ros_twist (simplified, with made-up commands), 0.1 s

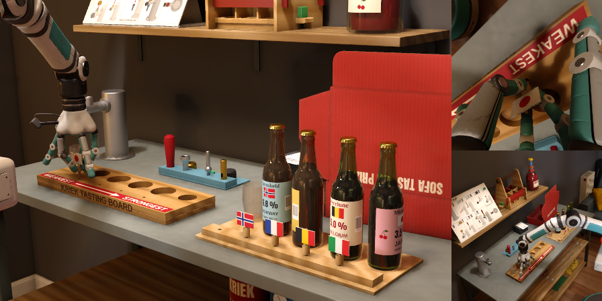R 685 280 65, 0 1 -100, 98 -18 0, 9, tips 0 -12 146, 98 -32 141, 7 10 146, -7 10 146, -99 -32 141. Camera -522 -933 510, 82 52 -24, 53 -85 -2

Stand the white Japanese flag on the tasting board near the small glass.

twist: {linear: {x: 0.003, y: 0.007, z: -0.016}, angular: {x: 0.00, y: 0.00, z: 0.00}}
gripper: {position: 0.000}
thumb: {thumb_x: 0.000, thumb_y: 0.000, thumb_z: 0.000}
index: {index_x: 0.000, index_y: 0.000, index_z: 0.000}
middle: {middle_x: 0.000, middle_y: 0.000, middle_z: 0.000}
ring: {ring_x: 0.000, ring_y: 0.000, ring_z: 0.000}
little: {little_x: 0.000, little_y: 0.000, little_z: 0.000}
